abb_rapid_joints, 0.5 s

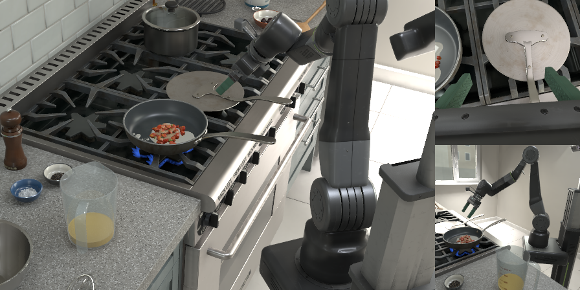R joints 11 22 102 -138 -36 -80, 582 39 129, 49 30 -82, 61 -79 8, 110. Torso joints 433. Camera -939 767 1086, 75 -34 -57, -38 -92 6
MoveAbsJ [10.6,22.2,102.1,-138.1,-35.5,-80.3], vmax, fine, tool0;
g_MoveTo 110.0;
Set_torso [433.0];

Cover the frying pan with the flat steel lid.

MoveAbsJ [19.1,25.0,99.1,-140.4,-42.8,-81.9], vmax, fine, tool0;
